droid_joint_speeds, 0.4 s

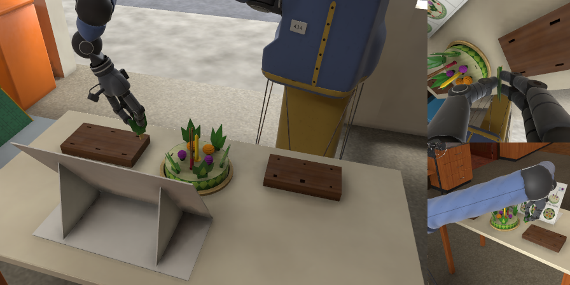R joints 119 43 -126 90 -69 44 -123, 787 -309 933, -22 33 -92, -23 -93 -29, 0, tips 0 -12 176, 15 10 178, -15 10 177. Torso joints 565. Base. Camera 1451 359 1542, -69 -41 -60, -52 85 2

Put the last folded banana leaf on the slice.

[0.00, -0.35, -0.07, -0.07, -0.05, 0.15, -0.53, 1.00, 0.000, 0.000, 0.000, 0.000, 0.000, 0.000, 0.000, 0.000, 0.000, 0.000, 0.000, 0.000, 0.000]
